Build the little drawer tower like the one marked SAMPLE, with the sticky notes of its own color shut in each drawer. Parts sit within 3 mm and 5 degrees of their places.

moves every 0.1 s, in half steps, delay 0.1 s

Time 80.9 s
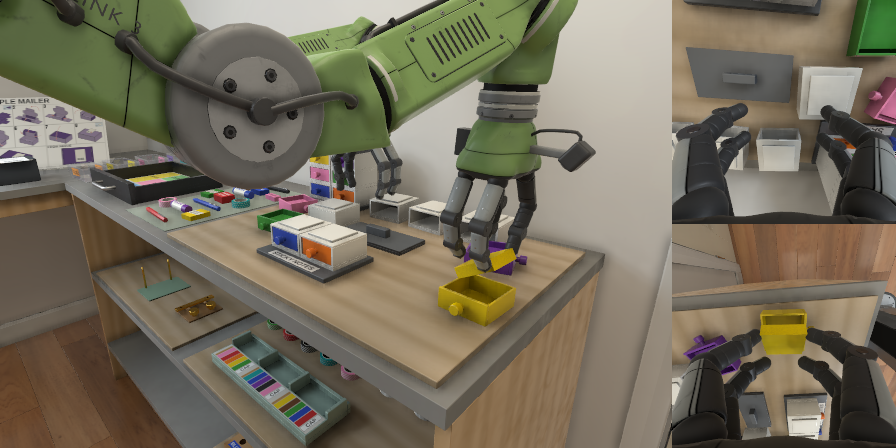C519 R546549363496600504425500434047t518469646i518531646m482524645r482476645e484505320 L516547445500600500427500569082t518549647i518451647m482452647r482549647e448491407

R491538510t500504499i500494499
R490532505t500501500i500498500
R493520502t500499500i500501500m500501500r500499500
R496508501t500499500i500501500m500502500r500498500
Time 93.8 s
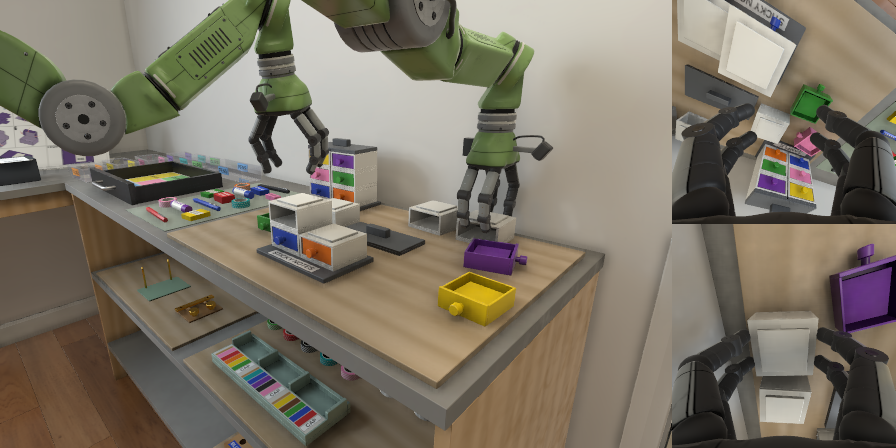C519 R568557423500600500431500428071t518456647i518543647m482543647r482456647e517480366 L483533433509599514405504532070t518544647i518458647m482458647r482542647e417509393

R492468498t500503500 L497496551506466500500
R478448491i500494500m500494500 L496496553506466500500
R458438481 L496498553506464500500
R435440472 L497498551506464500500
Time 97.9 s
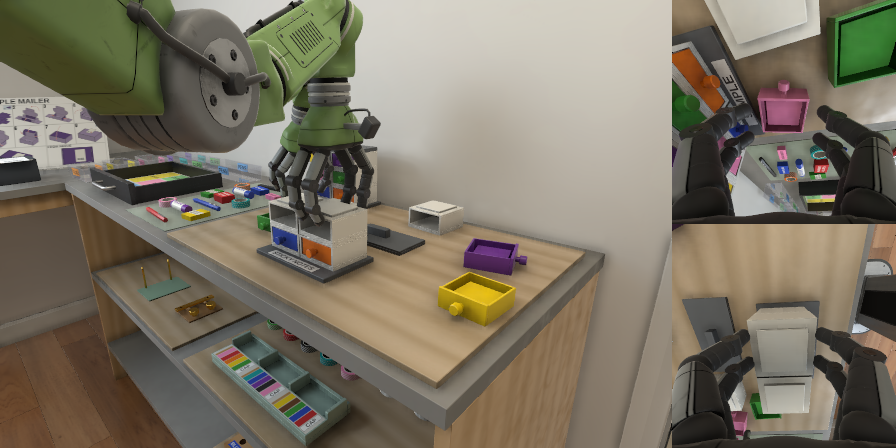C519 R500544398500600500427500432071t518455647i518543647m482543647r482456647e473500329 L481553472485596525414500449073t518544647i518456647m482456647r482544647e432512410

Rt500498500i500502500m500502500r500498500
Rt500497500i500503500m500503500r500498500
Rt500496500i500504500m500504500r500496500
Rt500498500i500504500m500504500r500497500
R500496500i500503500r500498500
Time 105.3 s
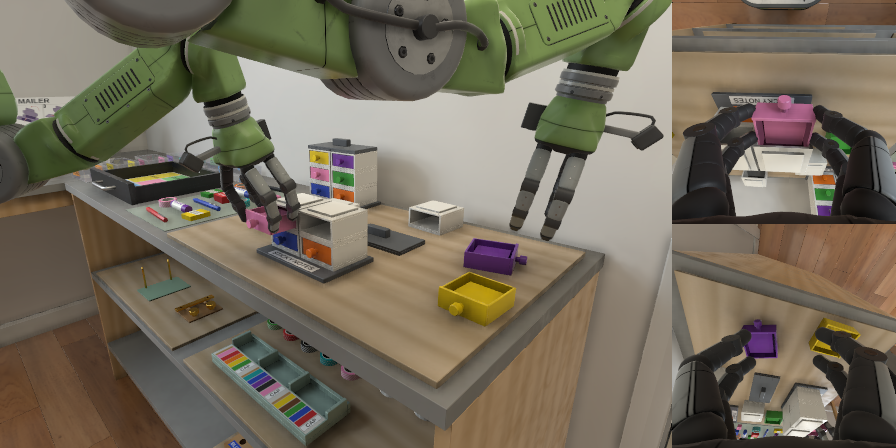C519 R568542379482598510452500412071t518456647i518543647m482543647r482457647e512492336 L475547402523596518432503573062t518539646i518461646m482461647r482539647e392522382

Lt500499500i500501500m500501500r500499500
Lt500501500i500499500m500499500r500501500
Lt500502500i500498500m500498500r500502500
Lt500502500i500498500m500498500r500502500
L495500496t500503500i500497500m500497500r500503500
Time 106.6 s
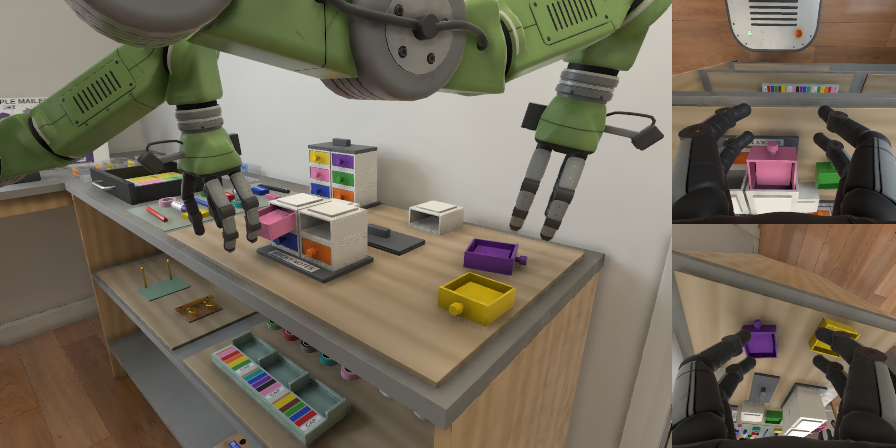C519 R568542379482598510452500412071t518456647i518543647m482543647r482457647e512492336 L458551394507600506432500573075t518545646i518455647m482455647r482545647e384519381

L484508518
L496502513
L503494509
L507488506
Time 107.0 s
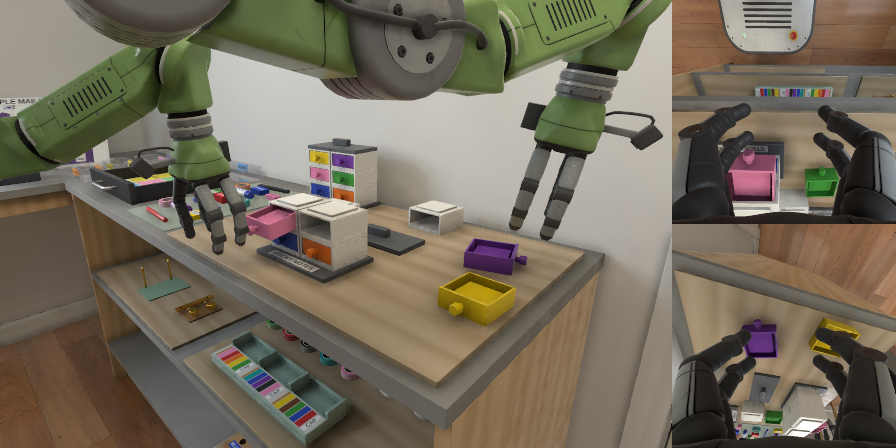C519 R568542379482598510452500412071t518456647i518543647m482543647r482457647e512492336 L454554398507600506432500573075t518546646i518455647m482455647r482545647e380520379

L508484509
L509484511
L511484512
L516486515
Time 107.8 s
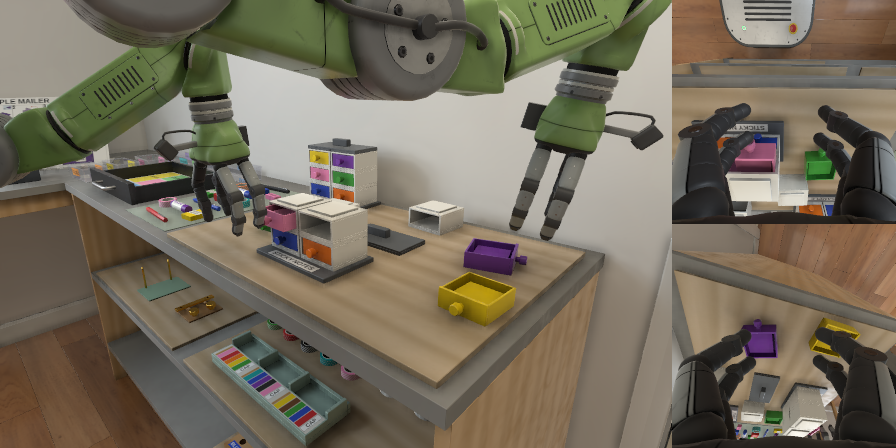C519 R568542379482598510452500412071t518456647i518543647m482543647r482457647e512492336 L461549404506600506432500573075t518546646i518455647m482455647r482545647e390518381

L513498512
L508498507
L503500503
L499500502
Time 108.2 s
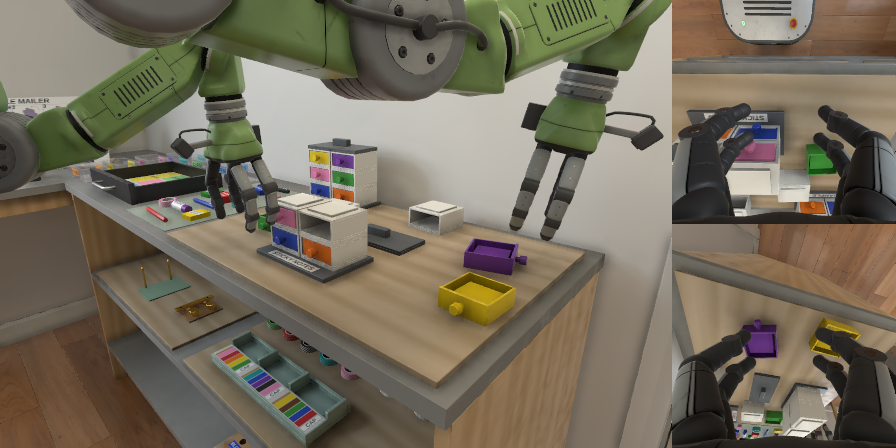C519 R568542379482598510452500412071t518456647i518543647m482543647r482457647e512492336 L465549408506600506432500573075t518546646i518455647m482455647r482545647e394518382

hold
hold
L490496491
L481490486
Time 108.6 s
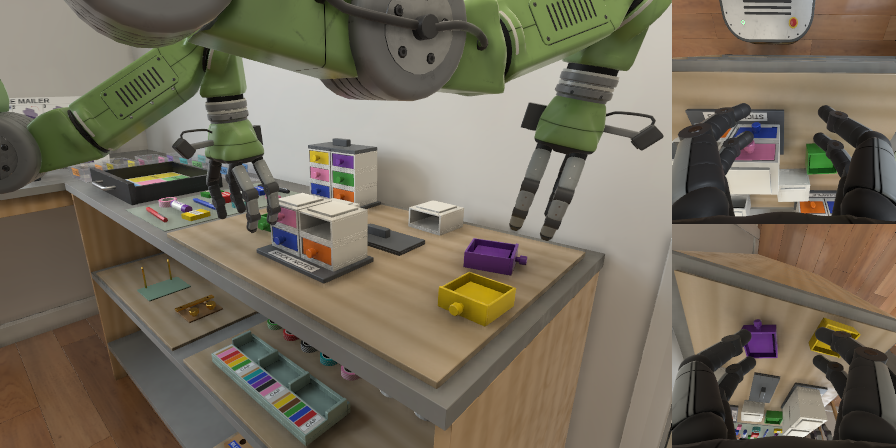C519 R568542379482598510452500412071t518456647i518543647m482543647r482457647e512492336 L465549408506600506432500573075t518546646i518455647m482455647r482545647e395518382

L486472492
L496454505i500499500r500501500
L505450533502498499500
L511456560506496495500
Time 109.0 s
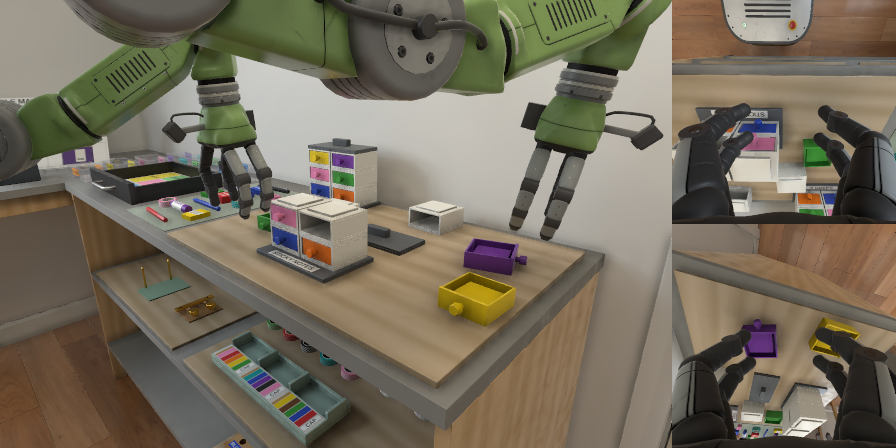C519 R568542379482598510452500412071t518456647i518543647m482543647r482457647e512492336 L463542408507600506432500573075t518546646i518454647m482455647r482545647e393514381

L518474585506494493500
L522492599507492492500
L521518596509492492500
L518540585508494494500
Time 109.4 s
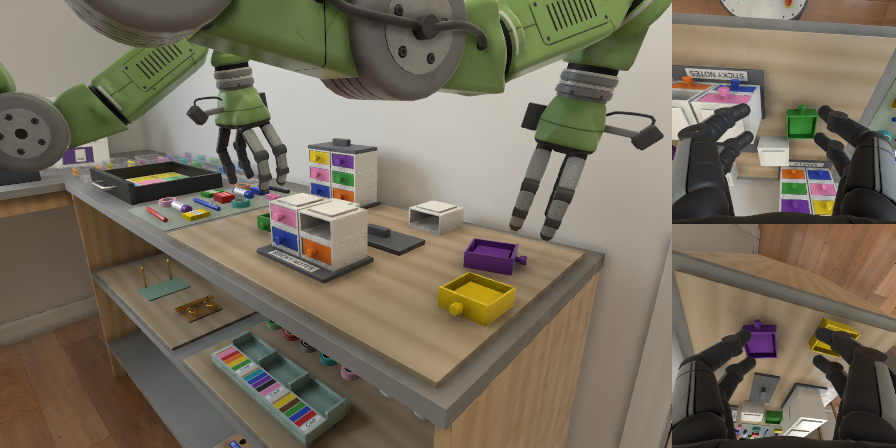C519 R568542379482598510452500412071t518456647i518543647m482543647r482457647e512492336 L468538427511599511428501569076t518546646i518454647m482455647r482546647e401512385

L514556565506496493500
L509564545506496495500
L506550529
L502532515503498497500
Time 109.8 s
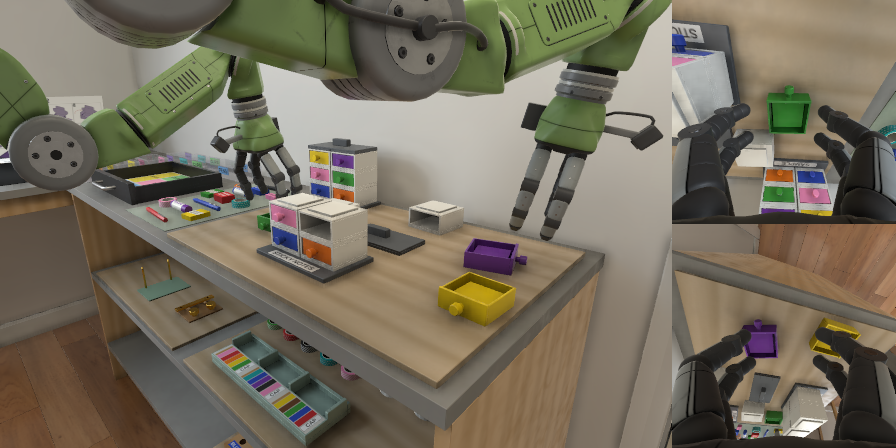C519 R568542379482598510452500412071t518456647i518543647m482543647r482457647e511492336 L471550440513598514426500567076t518546646i518454647m482455647r482546647e406520389

L500516506
hold
hold
hold
hold
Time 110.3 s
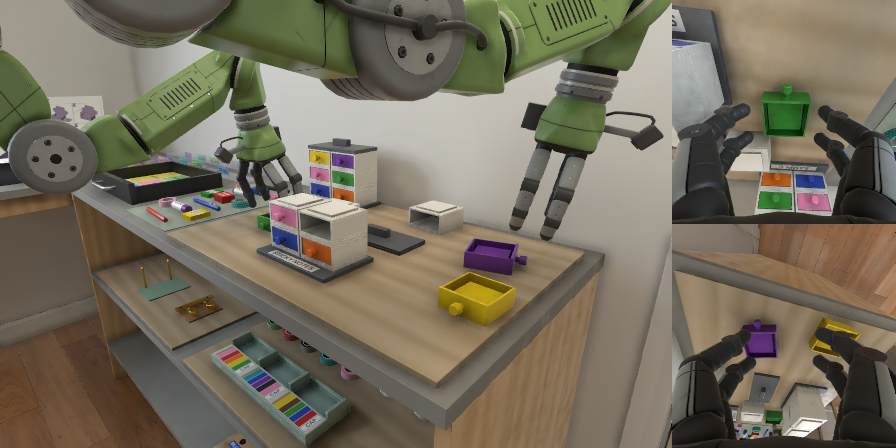C519 R568542379482598510452500412071t518456647i518543647m482543647r482457647e511492336 L471553442514598515426500567076t518546646i518454647m482455647r482546647e405521389

L498508501
L499520504
L499532504501500502500
L498538501t500497500i500503500m500503500r500497500
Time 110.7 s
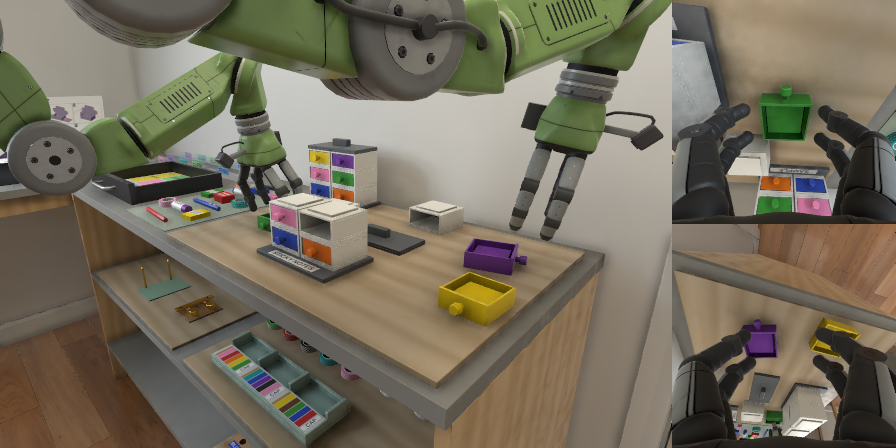C519 R568542379482598510452500412071t518456647i518543647m482543647r482457647e511492336 L471557442513598516426500567076t518546646i518454647m482455647r482546647e405522388

L498532499t500495500i500505500m500505500r500495500
L498520499t500495500
Lt500495500i500505500m500505500r500495500
L498502499t500496500i500505500m500505500r500495500
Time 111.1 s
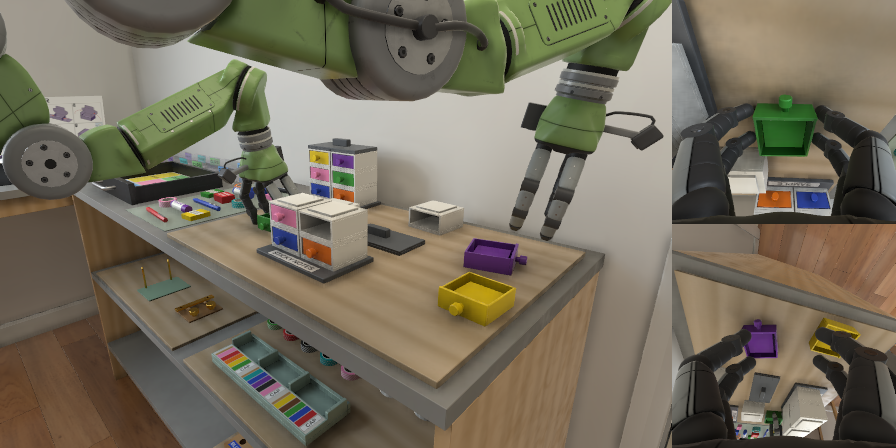C519 R568542379482598510452500412071t518456647i518543647m482543647r482457647e511492336 L471563442513598516426499567066t518540646i518459647m482459647r482541647e404522388

hold
Lt500494499i500509499m500509499r500491499
hold
L498498499
L498486499
L499470498
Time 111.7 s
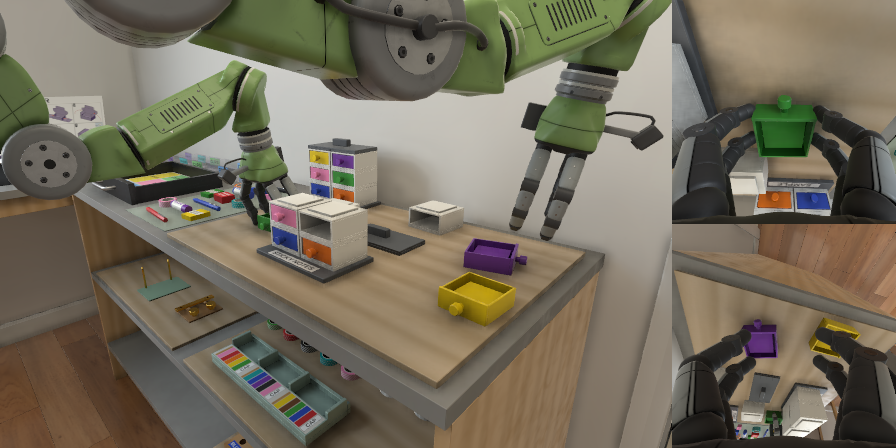C519 R568542379482598510452500412071t518456647i518543647m482543647r482457647e511492336 L471562442513598516425499567062t518539646i518461647m482461647r482539647e404522388

L498448491
L500428485500502500500
L501414477
L503410470
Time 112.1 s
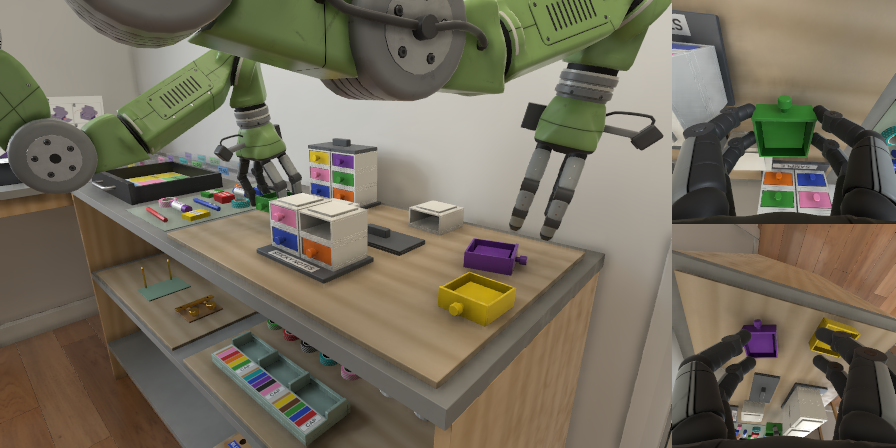C519 R568542379482598510452500412071t518456647i518543647m482543647r482457647e511492336 L472547439514598516426499567062t518539646i518461647m482461647r482539647e406519389

L506424452
L508442433498502499500
L509464415498504499500
L511480403500504500500
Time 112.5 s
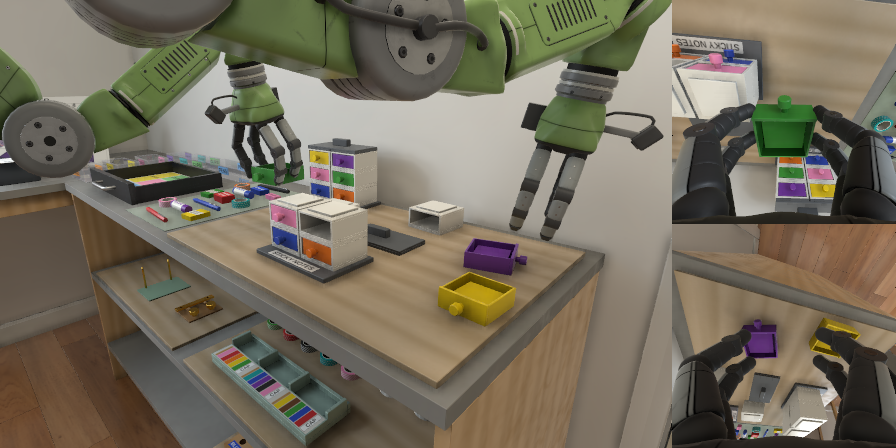C519 R568542379482598510452500412071t518456647i518543647m482543647r482457647e511492336 L473535428514598516427500568062t518539646i518461647m482461647r482539647e407515388

L512492399500504500500
L512498399498504499500
L512500397498504499500
L512502399498504499500
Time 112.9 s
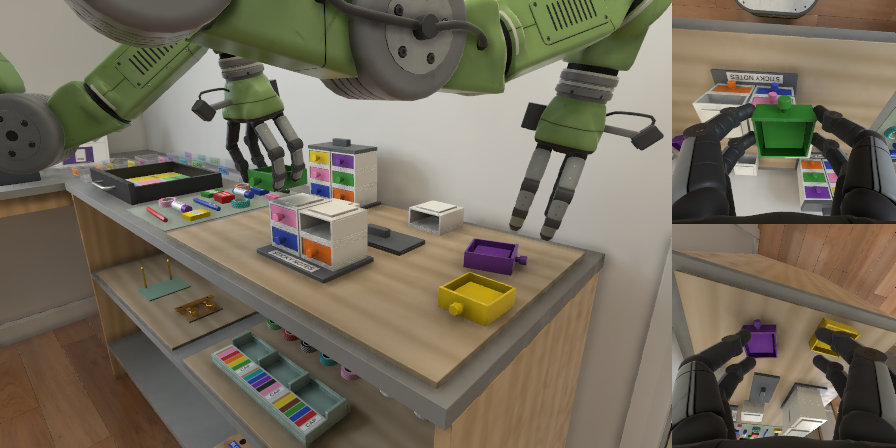C519 R568542379482598510452500412071t518456647i518543647m482543647r482457647e512492336 L476533406515598516429499570062t518539646i518461647m482461647r482539647e403513384

L512504405498504499500
L511510416498504499500
L508528433
L504546451498502499500
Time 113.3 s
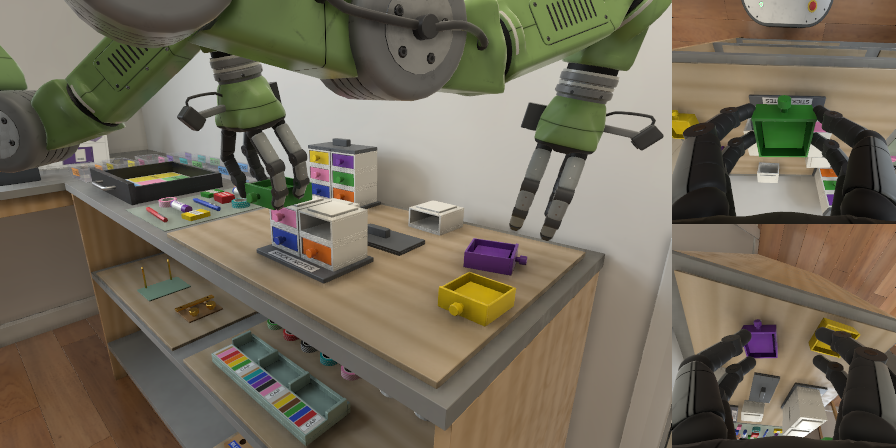C519 R568542379482598510452500412071t518456647i518543647m482543647r482457647e512492336 L479537385515598515430499572062t518539646i518461647m482461647r482539647e403513382

L504552466
L505548476498502499500
L509532492
L510516503
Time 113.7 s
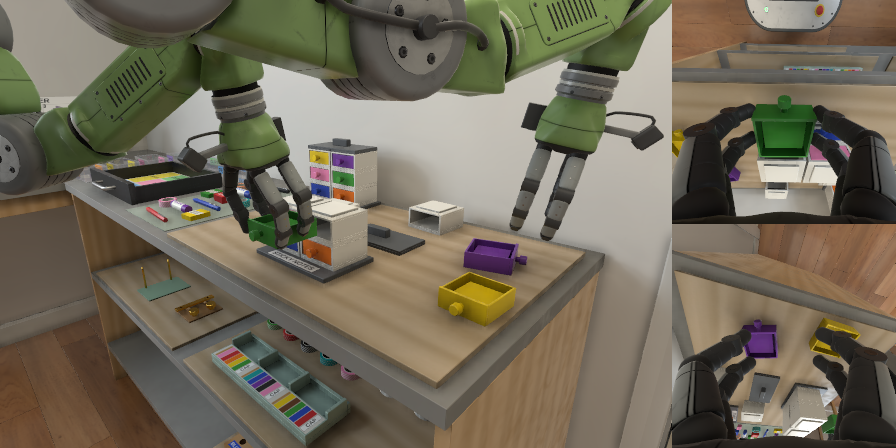C519 R568542379482598510452500412071t518456647i518543647m482543647r482457647e512492336 L481547380515598515431500573062t518539646i518461647m482461647r482539647e403520382

L505506506
hold
hold
hold
L498498499
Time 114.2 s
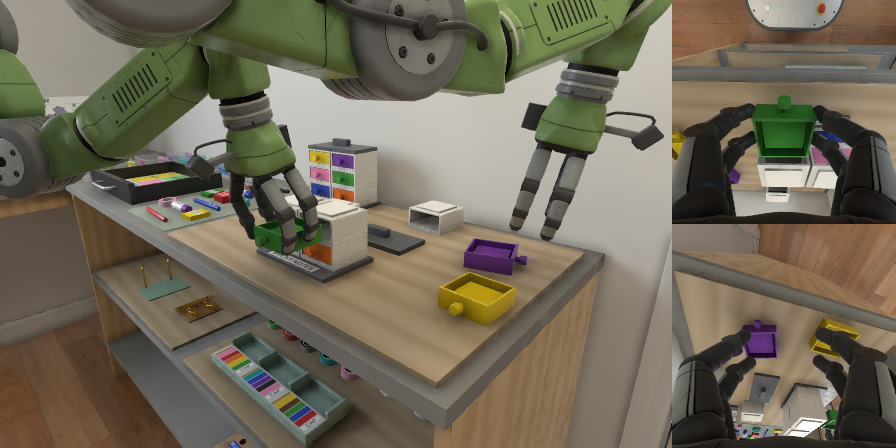C519 R568542379482598510452500412071t518456647i518543647m482543647r482457647e512492336 L482547381515598514431500573062t518539646i518461647m482461647r482539647e404520382

hold
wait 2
L502500507
L507502512500502500500
L509500511
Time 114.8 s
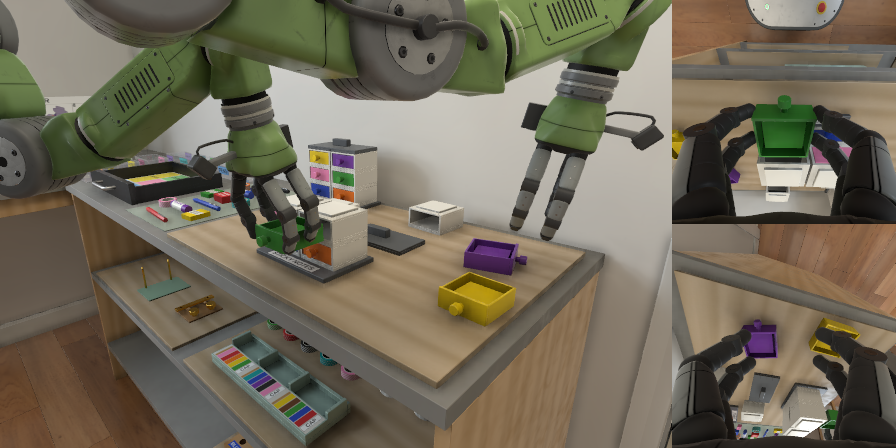C519 R568542379482598510452500412071t518456647i518543647m482543647r482457647e512492336 L483548382515598514431500573062t518539646i518461647m482461647r482539647e404520382

L508498509
L508498509
L507498511
L511498514
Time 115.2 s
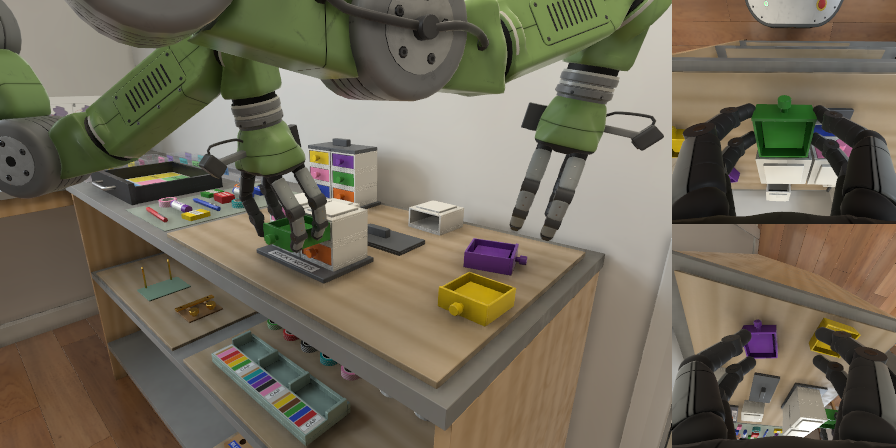C519 R568542379482598510452500412071t518456647i518543647m482543647r482457647e512492336 L485548385515598514432500573062t518539646i518461647m482461647r482539647e407520382

L514498517
L512500514
L508500509
L503498503
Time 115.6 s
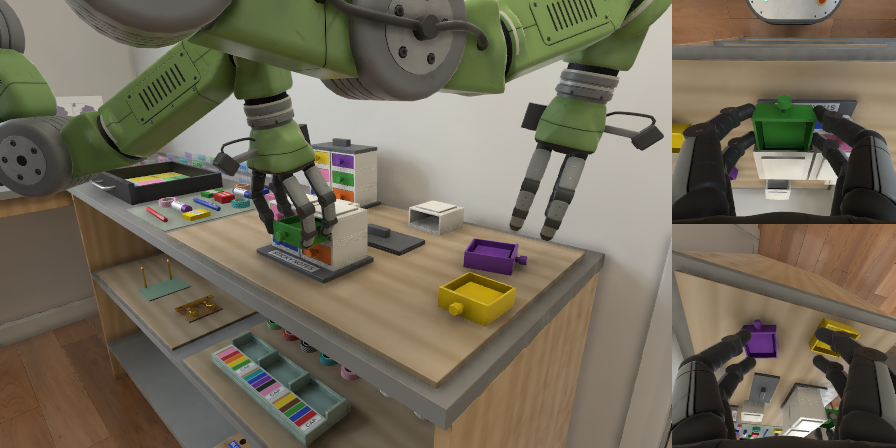C519 R568542379482598510452500412071t518456647i518543647m482543647r482457647e512492336 L488548387515598514432500573062t518539646i518461647m482461647r482539647e409520382

hold
hold
L498500501t500496500i500506500m500506500r500494500
L498502501t500499500i500502500m500502500r500498500
Lt500501500i500499500m500499500r500501500
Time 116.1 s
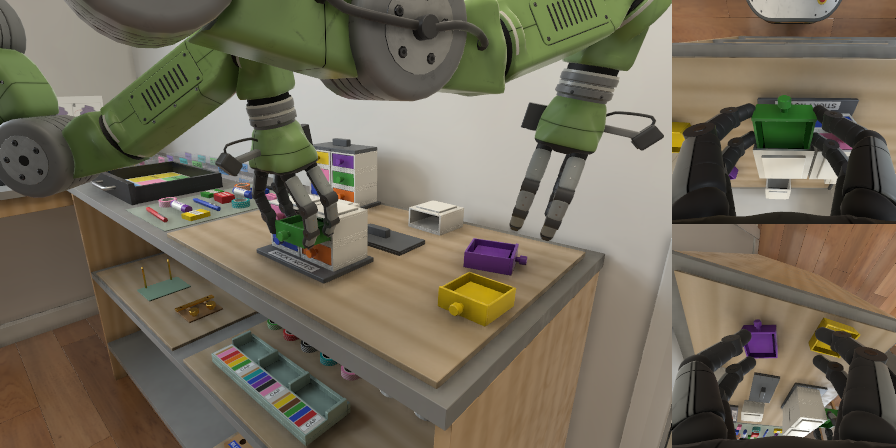C519 R568542379482598510452500412071t518456647i518543647m482543647r482457647e511492336 L489548388515598514432500573063t518539646i518461647m482461647r482539647e409520382

Lt500501500i500499500m500499500r500501500
Lt500502500i500498500m500498500r500502500
L495498496t500503500i500497500m500497500r500503500
L483500487497500503500t500505500i500495500m500495500r500505500
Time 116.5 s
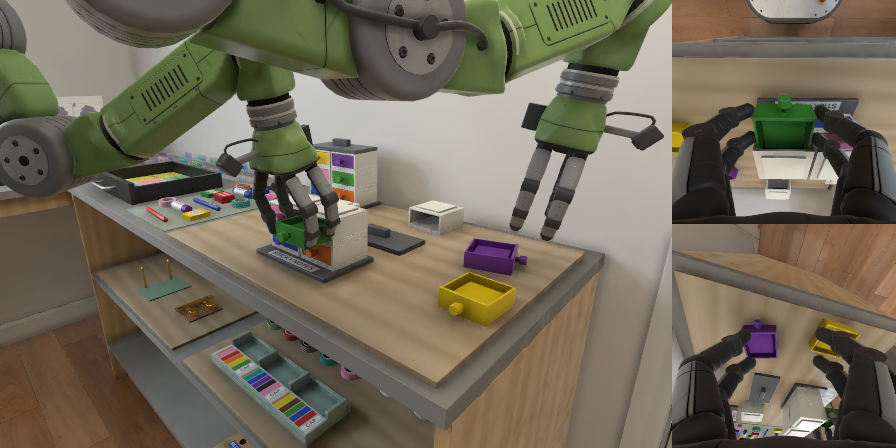C519 R568542379482598510452500412071t518456647i518543647m482543647r482457647e512492336 L488548387515598514432500573067t518541646i518458647m482459647r482542647e409520382

L467502471494500507500i500496500r500504500
L449504453491498510500
L443508441490498512500
L470514439491500510500
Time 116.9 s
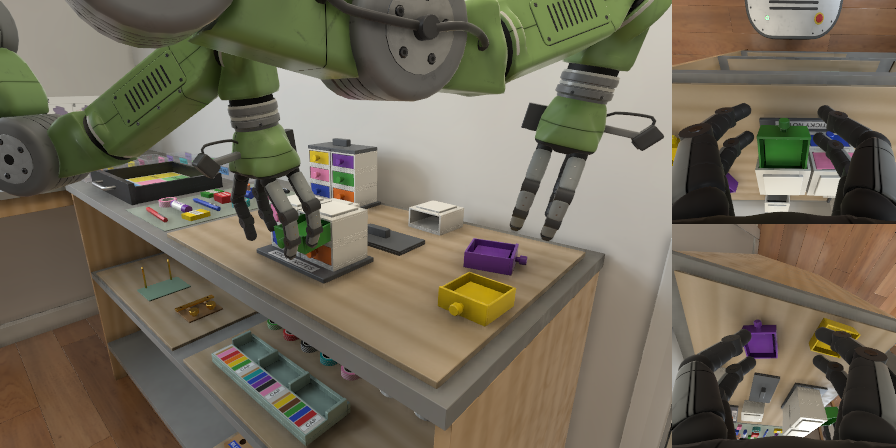C519 R568542379482598510452500412071t518456647i518543647m482543647r482457647e512492336 L479549378509599509431500573075t518545646i518455647m482455647r482545647e404519382

L507520444494500507500
L522520454
L522516467
L515508484
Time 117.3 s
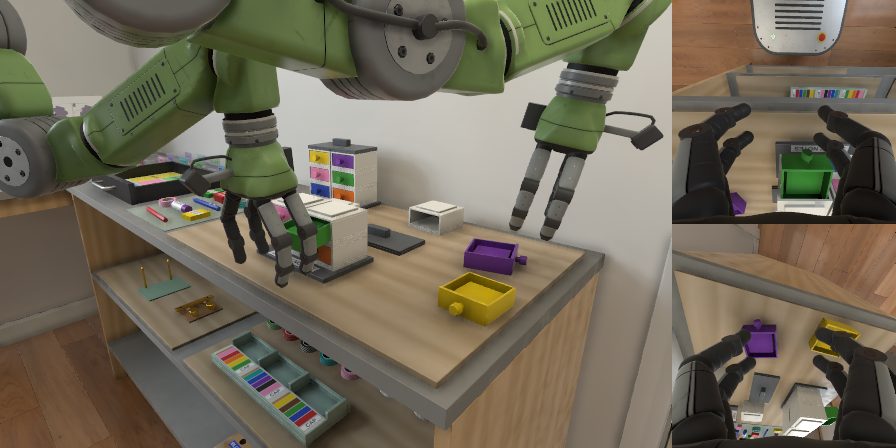C519 R568542379482598510452500412071t518456647i518543647m482543647r482457647e512492336 L482553369506600507431499573075t518545646i518455647m482455647r482545647e408520381

L509500497
L505492504
L506486508
L507484511
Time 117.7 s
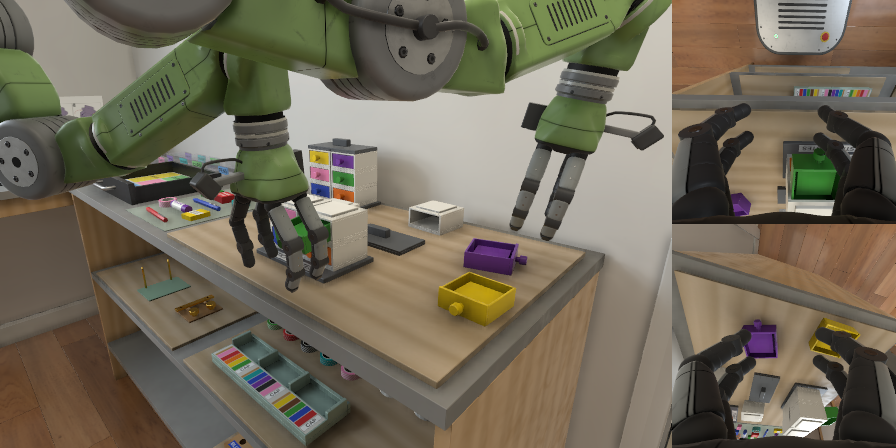C519 R568542379482598510452500412071t518456647i518543647m482543647r482457647e511492336 L484552368506600506431499573075t518545646i518455647m482455647r482545647e411519380

L509484511
L513484512
L516486517
L519490520
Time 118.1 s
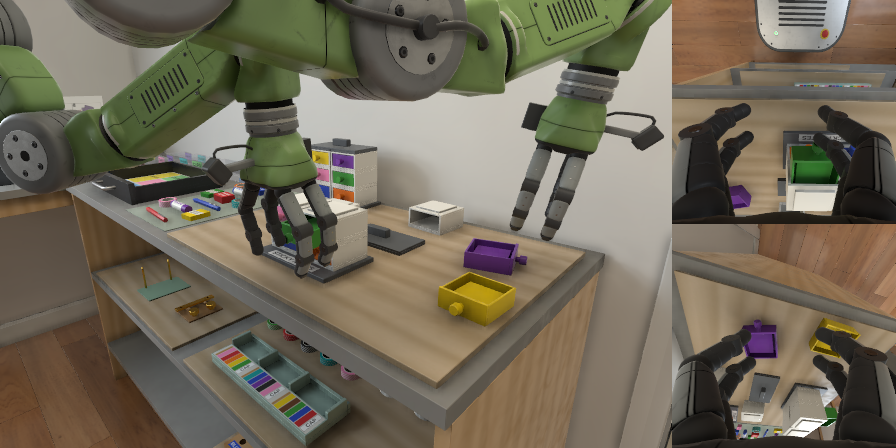C519 R568542379482598510452500412071t518456647i518543647m482543647r482457647e512492336 L488549371506600506431499573075t518545646i518455647m482455647r482545647e414518380

L522494523
L522498523
L519500520
L512500514
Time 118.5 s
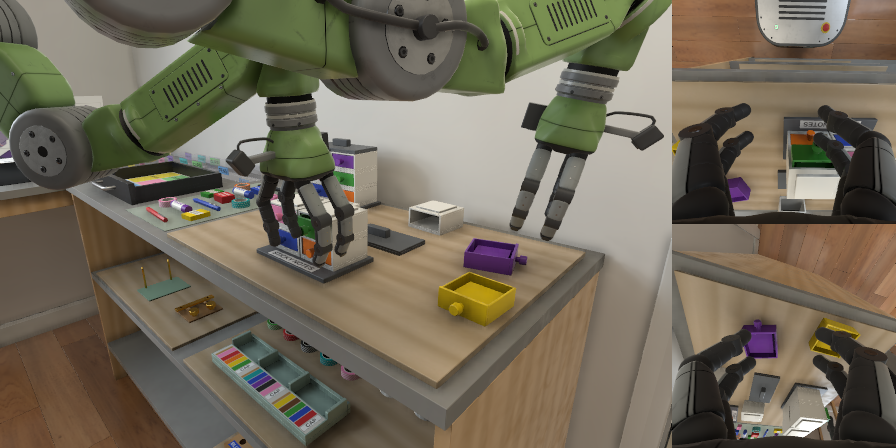C519 R568542379482598510452500412071t518456647i518543647m482543647r482457647e512492336 L492549375505600506431499573075t518545646i518455647m482455647r482545647e418517380

L507498511
hold
hold
hold
hold
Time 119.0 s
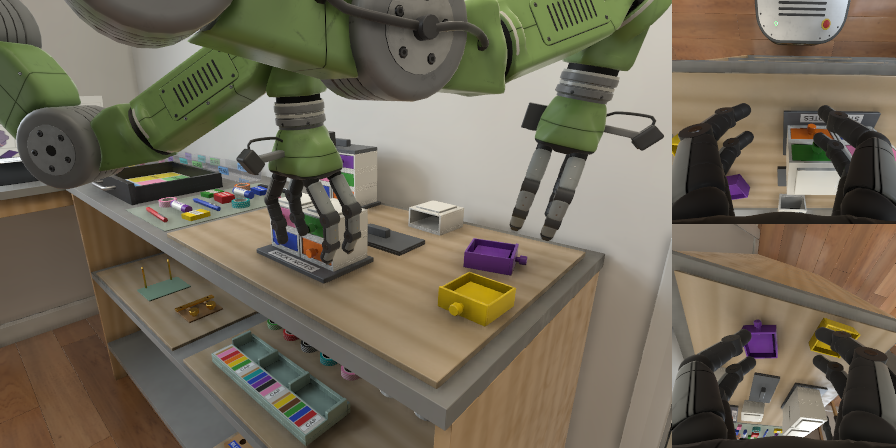C519 R568542379482598510452500412071t518456647i518543647m482543647r482457647e511492336 L494549377506600506431499573075t518545646i518455647m482455647r482545647e420517380

R495504509 L490498491
R492512519 L483492487
R490522534 L488476492
R485532550 L498460501t500503500i500497500m500497500r500503500
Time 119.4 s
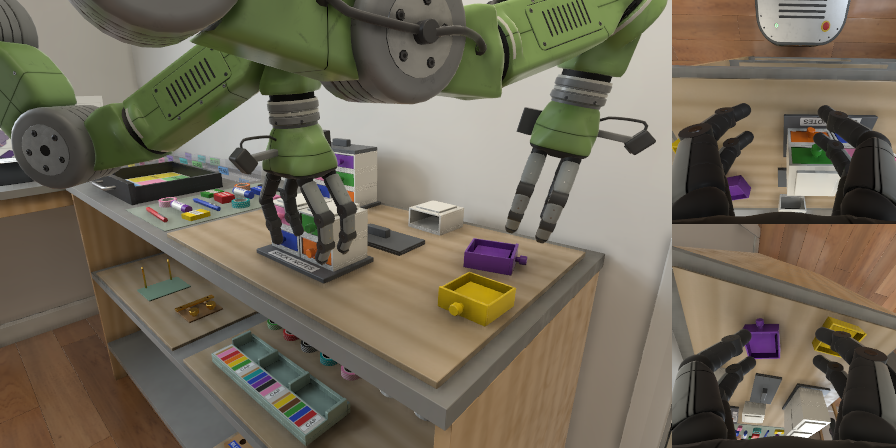C519 R567545381482598510452500412071t518456647i518543647m482543647r482457647e511492337 L492548375506600506431499573075t518545646i518455647m482455647r482545647e419517380

R484536552 L515452519t500504500i500496500m500496500r500504500
R486532546 L530450538501502498500
R490522533e501506511 L546464556503502497500e538462512
R494512521 L557484567503502497500e543468515
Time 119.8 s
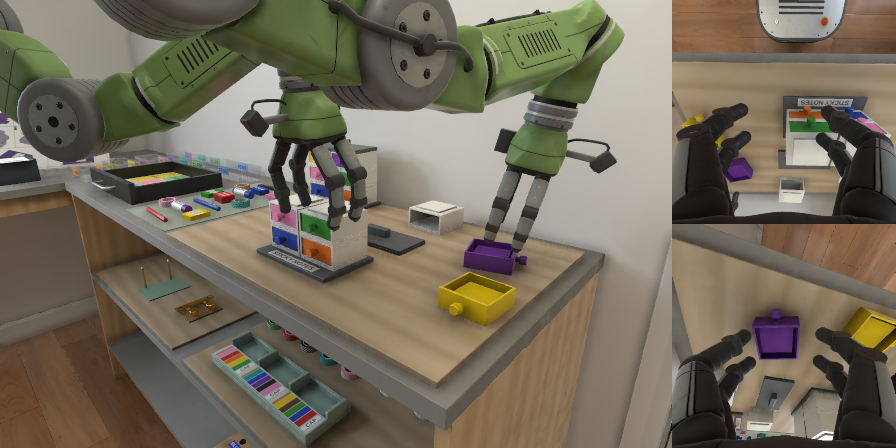C519 R564553393482598510452500412071t518456647i518543647m482543647r482457647e512494343 L499537383507600507432500573082t518549646i518451647m482451647r482549647e424507382

L563492573503502497500
L565496576504502495500
R496498499 L565502576504502495500
L565508576504502495500
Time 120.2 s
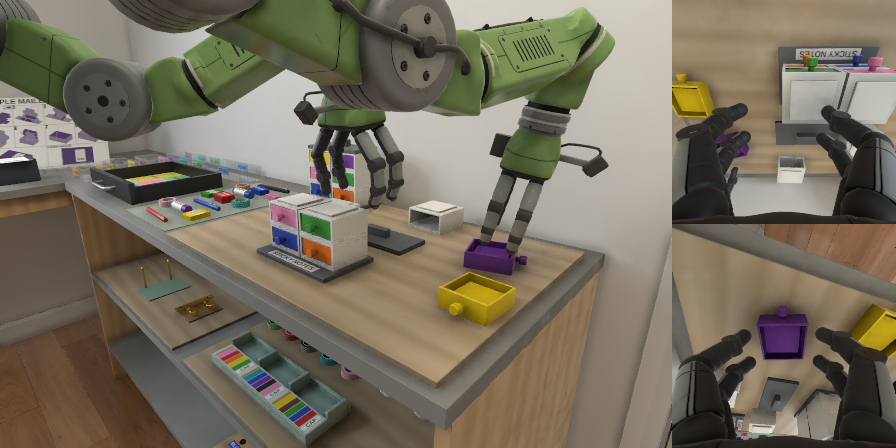C519 R564553394482598510452500412071t518456647i518543647m482543647r482457647e512494343 L513537400508599508433499574082t518549646i518451647m482451647r482549647e436503387

L565516576504502495500
L563522575504502495500
L563526573504502495500
L563528573502502494500
